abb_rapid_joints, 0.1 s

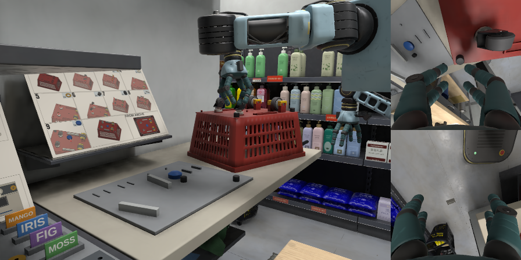R joints -12 15 7 126 18 -115 -87, 334 -302 46, 0 0 -100, 0 100 0, 112, tips 19 -66 131, 19 66 131, -19 66 131, -19 -66 131. L joints 82 62 -76 112 -83 108 -46, 394 262 238, -22 4 -98, -13 -99 -1, 29, tips 19 23 131, 19 -23 131, -19 -22 131, -19 23 131. Torso joints 740. Base. Camera -363 887 303, 84 -51 -17, -52 -85 0
T_ROB_R: MoveAbsJ [-11.5,14.9,7.2,125.9,17.6,-114.8,-86.6], vmax, fine, tool0;
T_ROB_R: g_MoveTo 111.7;
T_ROB_R: Set_thumb [18.6,-65.8,131.2];
T_ROB_R: Set_index [18.6,65.7,131.2];
T_ROB_R: Set_middle [-18.6,65.7,131.2];
T_ROB_R: Set_ring [-18.6,-65.7,131.2];
T_ROB_L: MoveAbsJ [81.6,61.8,-75.8,112.3,-82.9,107.6,-45.8], vmax, fine, tool0;
T_ROB_L: g_MoveTo 29.0;
T_ROB_L: Set_thumb [18.7,22.7,131.2];
T_ROB_L: Set_index [18.6,-22.5,131.3];
T_ROB_L: Set_middle [-18.6,-22.4,131.3];
T_ROB_L: Set_ring [-18.6,22.6,130.7];
Set_torso [740.5];
Set_base [0.0,0.0,0.0];

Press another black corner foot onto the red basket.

T_ROB_L: MoveAbsJ [85.3,65.6,-71.5,114.1,-81.6,108.7,-47.6], vmax, fine, tool0;
T_ROB_L: g_MoveTo 29.9;
T_ROB_L: Set_thumb [18.7,22.6,131.3];
T_ROB_L: Set_index [18.6,-23.5,131.3];
T_ROB_L: Set_middle [-18.6,-22.6,131.4];
T_ROB_L: Set_ring [-18.6,22.8,130.6];
Set_base [0.1,0.1,0.0];
